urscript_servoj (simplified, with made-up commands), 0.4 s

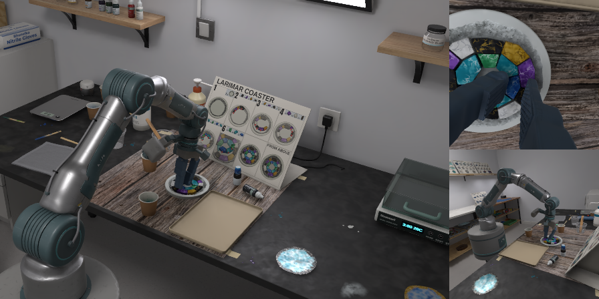R joints 15 45 82 3 65 -78, 601 -145 30, -19 10 -98, -85 48 22, 20. Torso joints 45. Base. Camera -878 -606 1034, 85 18 -49, 24 -97 5
servoj([0.2687, 0.7822, 1.4303, 0.0540, 1.1391, -1.3586])
rq_move(197)
set_torso([0.045])
set_base([0.000, 0.000, 0.0000])

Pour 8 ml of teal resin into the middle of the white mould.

servoj([0.2240, 0.6988, 1.5332, -0.0494, 1.0490, -1.2570])
rq_move(84)
